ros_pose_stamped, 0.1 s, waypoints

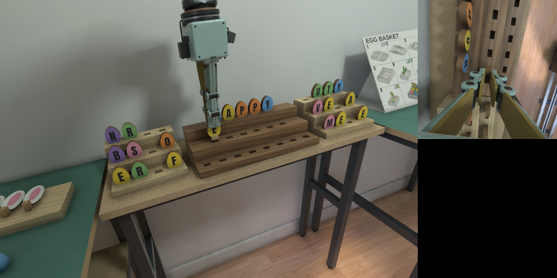R 902 69 931, 0 0 -100, -100 1 0, 10. Base. Camera 370 234 1144, 86 -24 -44, -32 -94 -11
pose: {position: {x: 0.9020, y: 0.0691, z: 0.9311}, orientation: {x: 0.705, y: -0.710, z: 0.002, w: 0.000}}
gripper: {position: 0.0104}
base: {forward: 0.0000, left: 0.0000, turn_left: 0.000}

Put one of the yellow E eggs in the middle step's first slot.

pose: {position: {x: 0.9020, y: 0.0691, z: 0.9260}, orientation: {x: 0.707, y: -0.707, z: 0.002, w: 0.000}}
gripper: {position: 0.0000}
base: {forward: 0.0000, left: 0.0004, turn_left: 0.000}
